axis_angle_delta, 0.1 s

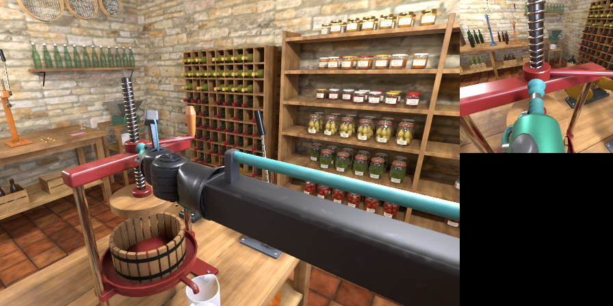R 962 845 1226, 91 42 2, 41 -89 23, 40. Camera 357 716 1403, 94 -12 -32, -14 -99 -2

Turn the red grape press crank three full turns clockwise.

position: -0.3 -3.7 0.9; rotation: 0.15 -0.13 0.98 2.5
